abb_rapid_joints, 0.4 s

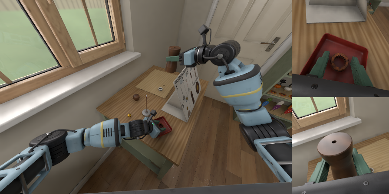R joints 80 30 -25 100 -119 64 -2, 655 -152 377, 71 62 -34, 66 -75 0, 46. L joints 78 18 -87 96 -150 39 33, 489 -108 23, 40 -66 -63, -85 -52 0, 47. Torso joints 432. Base. Camera 183 -4 566, 72 -3 -69, -4 -100 0
T_ROB_R: MoveAbsJ [79.5,29.9,-25.2,100.1,-119.4,64.5,-1.7], vmax, fine, tool0;
T_ROB_R: g_MoveTo 46.0;
T_ROB_L: MoveAbsJ [78.3,17.5,-87.4,95.7,-149.6,39.1,33.2], vmax, fine, tool0;
T_ROB_L: g_MoveTo 47.3;
Set_torso [431.8];
Set_base [0.0,0.0,0.0];

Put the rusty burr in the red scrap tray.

T_ROB_R: MoveAbsJ [79.5,29.9,-25.1,100.2,-119.4,64.5,-1.6], vmax, fine, tool0;
T_ROB_R: g_MoveTo 36.3;
T_ROB_L: MoveAbsJ [79.2,17.9,-86.9,97.1,-148.7,40.4,33.2], vmax, fine, tool0;
T_ROB_L: g_MoveTo 48.0;
Set_base [0.0,-0.2,0.0];
